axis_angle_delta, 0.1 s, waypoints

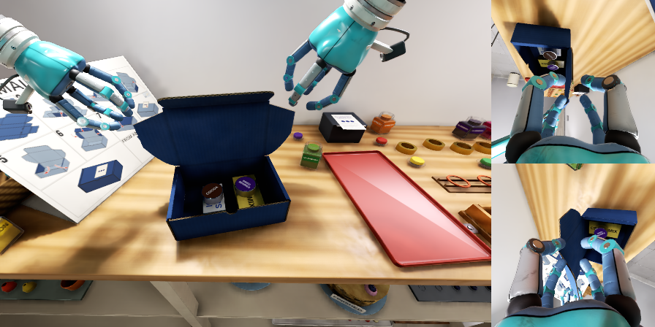R 476 -160 252, 43 27 -87, -68 72 -12, 36, tips 0 -25 123, 25 0 123, 0 25 123, -25 0 123. L 512 177 220, 13 -60 -79, 59 68 -43, 36, tips 0 25 123, 24 0 123, 0 -25 123, -24 0 123. Base. Head -8 39. Camera 161 -12 360, 77 -11 -63, -14 -99 0

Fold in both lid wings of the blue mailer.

right position: 4.7 -2.5 -2.4; rotation: 0.71 0.69 0.11 24.4; thumb: 0.0 0.0 0.0; index: 0.0 0.0 0.0; middle: 0.0 0.0 0.1
left position: 0.0 0.1 0.1; rotation: 0.01 1.00 -0.06 0.2; gripper: 3.6; thumb: 0.0 0.0 0.0; index: 0.1 0.0 0.1; middle: 0.0 0.0 0.0; ring: 0.0 0.0 0.0
base: 0.0 0.0 0.0
head: -0.7 0.0
